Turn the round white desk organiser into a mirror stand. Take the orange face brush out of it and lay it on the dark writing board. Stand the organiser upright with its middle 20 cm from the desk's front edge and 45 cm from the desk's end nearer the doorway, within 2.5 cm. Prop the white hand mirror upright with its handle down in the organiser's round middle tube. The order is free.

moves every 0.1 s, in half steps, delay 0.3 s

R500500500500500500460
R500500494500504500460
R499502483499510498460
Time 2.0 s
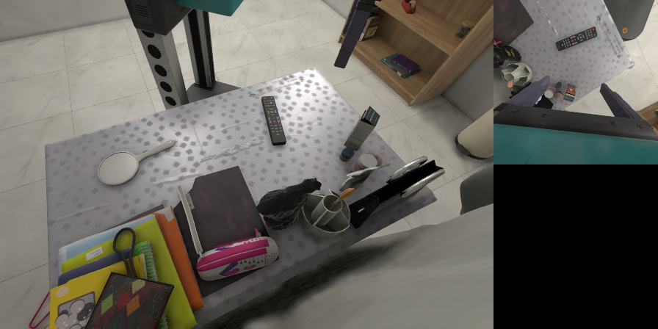C558 R560580380500600500534500594128e547517401

R500506465497518499500
R501508450496528500460
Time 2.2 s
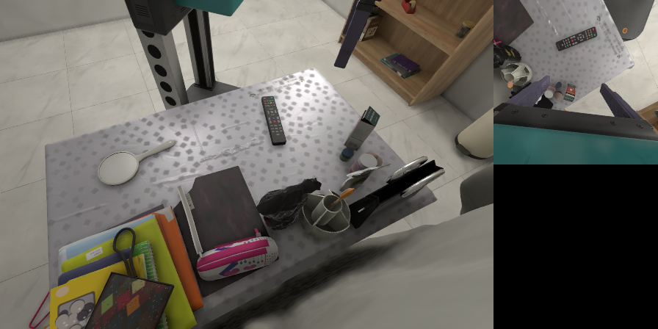C558 R560580380500600500534500594128e547517401

R500510439495534498460
R499510435495536498460
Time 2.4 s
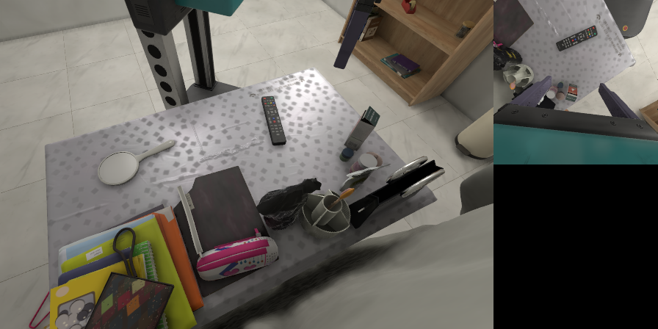C558 R560580378501600500538500592109e547518400

R498510434495536498460
R499510435495538498460
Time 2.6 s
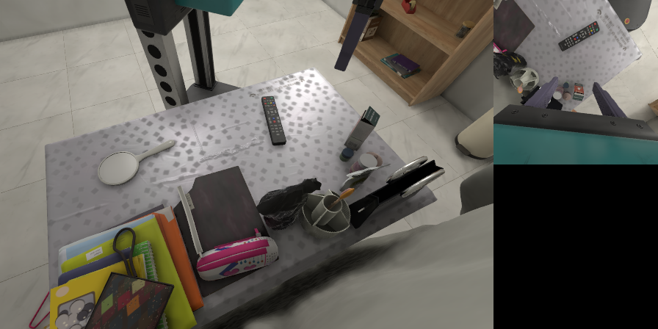C558 R560581372500600498548502587088e547518396

R499510435495538498460
R499510435495536498470
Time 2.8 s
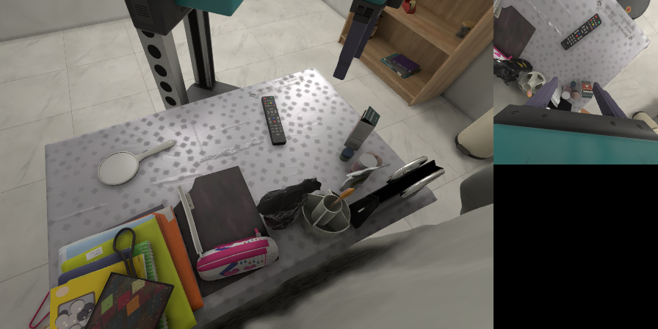C558 R560582365501600496559502580079e547519391

R499510435494536496500
R499510435494536496500
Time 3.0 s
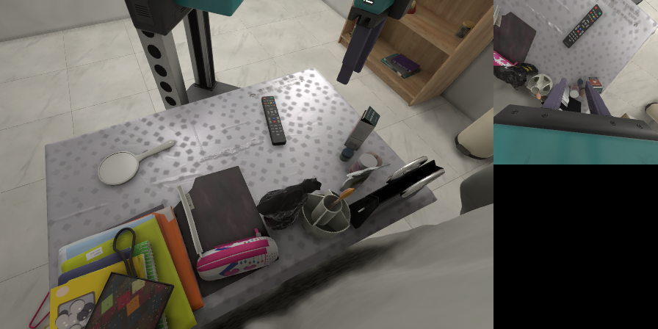C558 R560584359501600494570503571048e547520385

R498510438495536498500
R498512438495536498500
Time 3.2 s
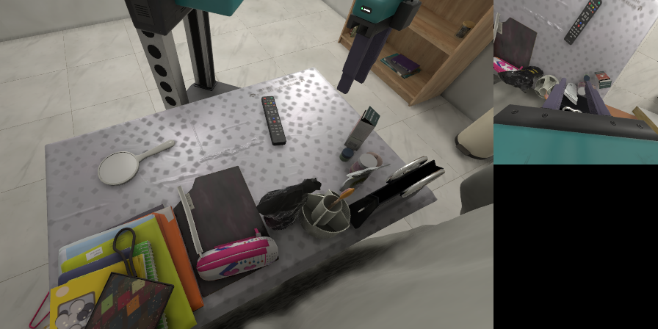C558 R559585352501600493579504561048e548521380

R499516440495536498500
R499518440495536498500
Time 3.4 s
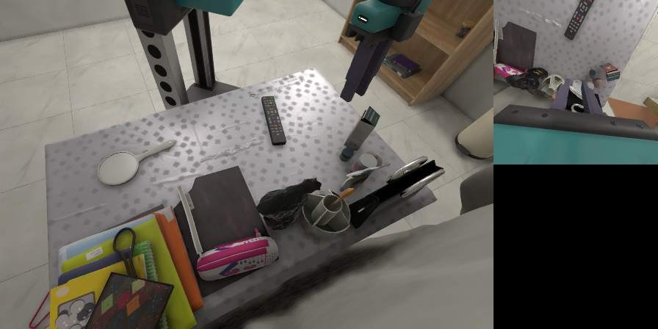C558 R559586345501600491586504550019e547522375

R497520442495538498500
R498520444495538498500
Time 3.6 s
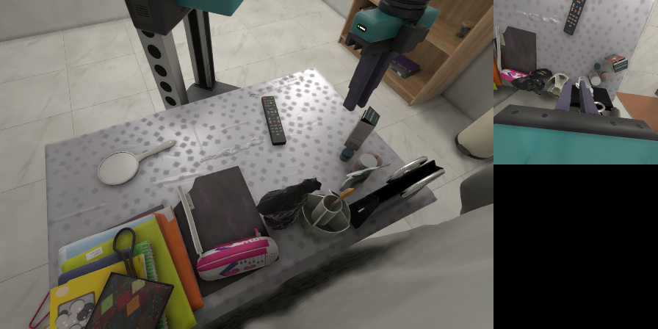C558 R559587339501599489592504538018e548523370

R499524451495536498500
R498530453495536498500
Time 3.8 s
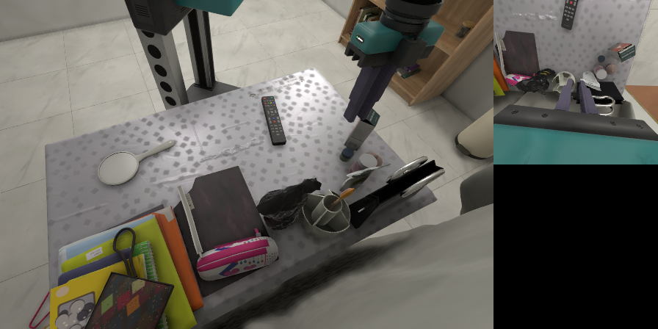C558 R559589332500599487597503526018e548524365

R498540460495536498500
R499550466495536498500
